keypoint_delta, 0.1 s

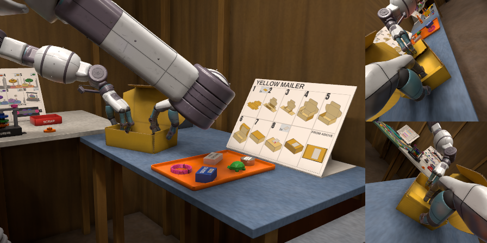R -76 294 1332, -19 95 23, -82 -28 49, 40, tips 21 28 153, 30 88 155, 6 88 154. L -259 317 1453, 6 99 9, -83 0 56, 3, tips 23 -45 151, 31 -69 153, 6 -69 152. Base. Camera 362, 0 19 98, 100 0 0

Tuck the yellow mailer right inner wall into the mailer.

R485504508521498490533515484t500505499i500496499m500499500 L500505499504500497497500502t504474490i498518492m500510494 B500500500
